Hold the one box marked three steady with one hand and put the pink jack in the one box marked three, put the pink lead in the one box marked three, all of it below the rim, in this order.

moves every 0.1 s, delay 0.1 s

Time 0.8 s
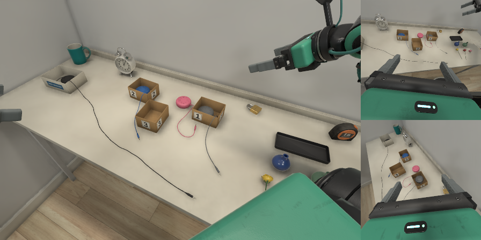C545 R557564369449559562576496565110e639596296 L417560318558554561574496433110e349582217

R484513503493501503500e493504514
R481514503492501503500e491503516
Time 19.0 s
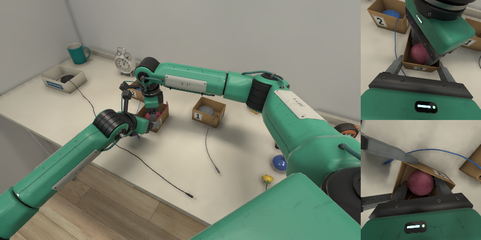C546 R471637384497600499480500598074e562583357 L468634376530564570592500460088e394613265

R500472500500501500497
R501460500501505501500
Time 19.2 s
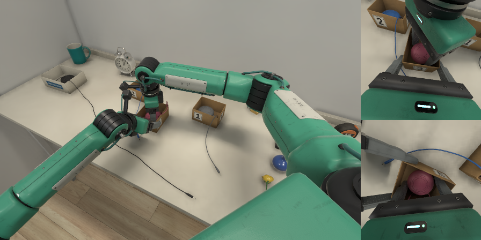C546 R471636384497600499480500598074e562583357 L468634376530564570592500460088e394613265

R503459499501512502490
R504465500503526504500
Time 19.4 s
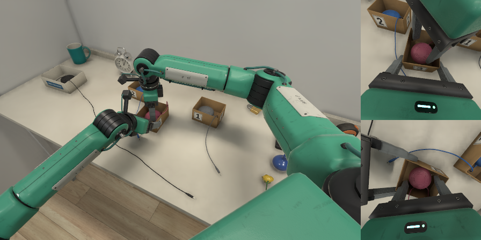C546 R471628384496600500483500598071e563580358 L468634376530564570592500460088e394613265

R505475501505539506489
R507481501506546507500
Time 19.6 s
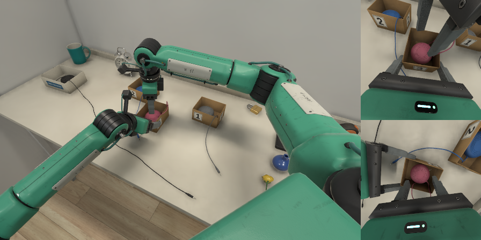C546 R472620385494600502499498600061e565577358 L468634376530564570592500460088e394613265

R508482501506547507490
R510483501506547507500
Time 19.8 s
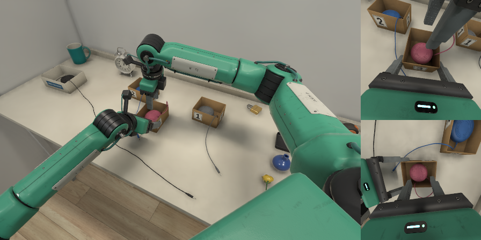C546 R473616385490599509531494595050e568577358 L468634376530564570592500460088e394613265

R512485501506547507493
R515488501506548507500
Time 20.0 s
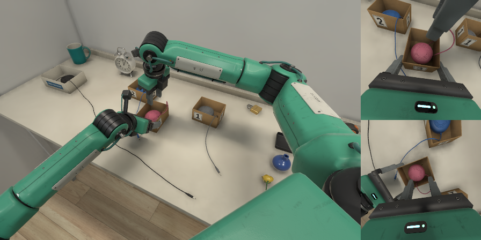C546 R475613386490598517562493578040e571577357 L468634376530564570592500460088e394613265

R516490500506547507493
R518493500506546506500
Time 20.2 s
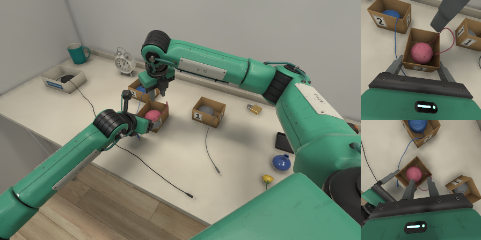C546 R478610386492597524585494553033e573577357 L468634376530564570592500460088e394613265

R518495500505542506500
R511497499504526504500
